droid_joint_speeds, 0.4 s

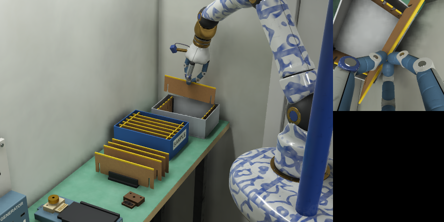R joints 11 32 -5 89 12 46 43, 614 -120 165, 26 4 -97, 40 -91 7, 1, tips 0 -11 146, 6 3 146, -7 3 145. Torso joints 518. Base. Camera -520 1029 808, 67 -61 -43, -67 -74 2

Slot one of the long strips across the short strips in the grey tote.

[-0.01, 0.09, -0.02, 0.03, -0.03, -0.08, -0.01, 1.00, 0.000, 0.000, 0.000, 0.000, 0.000, 0.000, 0.000, 0.000, 0.000, 0.000, 0.000, 0.000, 0.000]
